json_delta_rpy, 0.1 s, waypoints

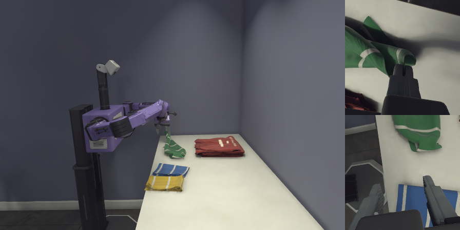R 432 -45 1045, -1 51 -86, 100 1 -1, 59. L 425 437 917, 9 -26 -96, -3 96 -26, 2. Base. Camera 559 -1463 1456, -4 98 -21, 100 4 -3

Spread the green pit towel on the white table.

{"right": {"position": {"x": -10.7, "y": 54.5, "z": -28.3}, "rotation": {"roll": -2.0, "pitch": -0.2, "yaw": -0.1}, "grip": 0.59}, "left": {"position": {"x": 29.8, "y": -1.0, "z": 4.2}, "rotation": {"roll": 3.7, "pitch": 6.7, "yaw": 18.1}}, "base": {"forward": -0.6, "left": 0.0, "turn_left": -0.1}}
